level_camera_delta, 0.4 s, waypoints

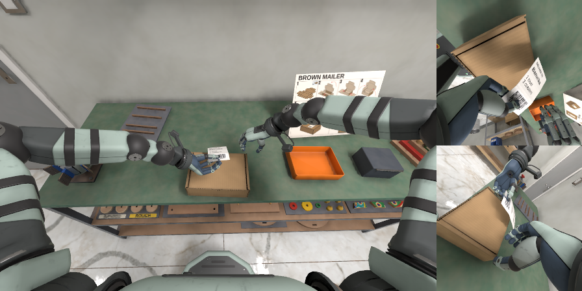R 123 514 380, 0 100 -1, -97 0 23, 40, tips 13 13 105, 17 65 105, 4 66 105, -10 66 102. L -5 508 332, 92 10 37, 2 -98 22, 0, tips 13 -33 104, 19 -41 105, 2 -40 103, -11 -38 103. Base. Head 0 52. Camera 1466, 0 79 61, 100 0 0

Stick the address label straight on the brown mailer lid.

R500500500500500500499t500500500i500500500m500499500r500500500 L498509495497507503500t500483493i497514493m502507496r500500500 B500500500 E500499
